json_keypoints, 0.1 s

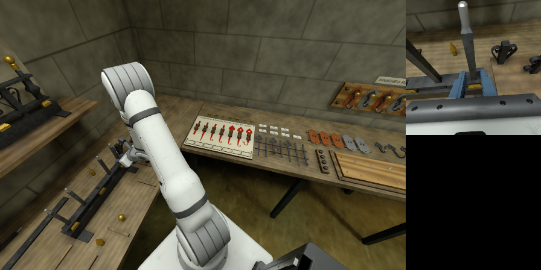R 631 1 112, 75 35 -57, 43 -90 0, 26. Base. Camera -21 89 774, 48 -53 -70, -74 -67 0
{"arm": {"points": [541.3, -41.3, 180.2, 620.7, 22.1, 112.4, 640.6, -19.9, 112.3]}, "base": [0.0, 0.0, 0.000]}

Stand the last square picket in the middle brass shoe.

{"arm": {"points": [522.6, -47.7, 185.9, 601.5, 15.4, 117.2, 621.4, -26.6, 117.2]}, "base": [-0.2, 0.0, 0.000]}
